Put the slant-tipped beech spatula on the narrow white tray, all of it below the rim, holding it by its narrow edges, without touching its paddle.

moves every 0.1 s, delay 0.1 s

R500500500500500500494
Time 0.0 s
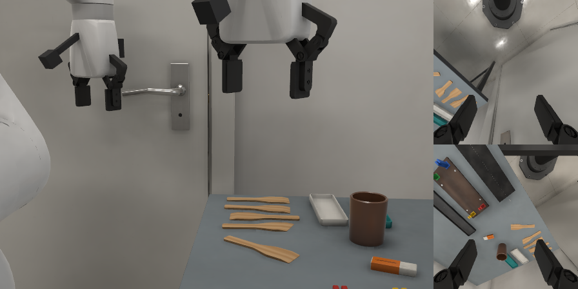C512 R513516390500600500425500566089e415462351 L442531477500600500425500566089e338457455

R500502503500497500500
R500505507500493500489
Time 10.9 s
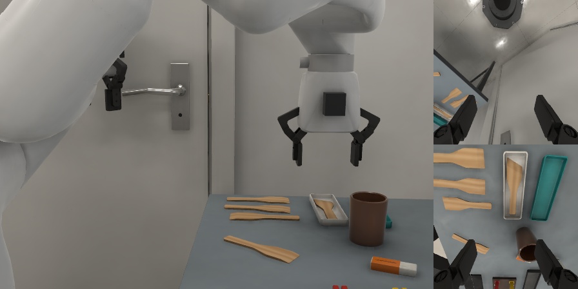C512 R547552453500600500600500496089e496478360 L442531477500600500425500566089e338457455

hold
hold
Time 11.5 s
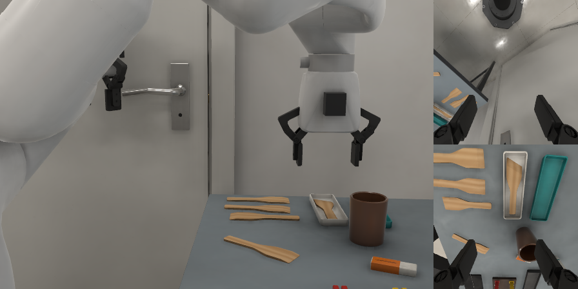C512 R547552453500600500600500496089e496478360 L442531477500600500425500566089e338457455

hold
hold
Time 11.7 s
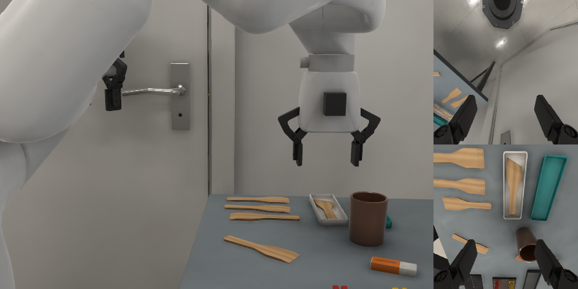C512 R547552453500600500600500496089e496478360 L442531477500600500425500566089e338457455

done
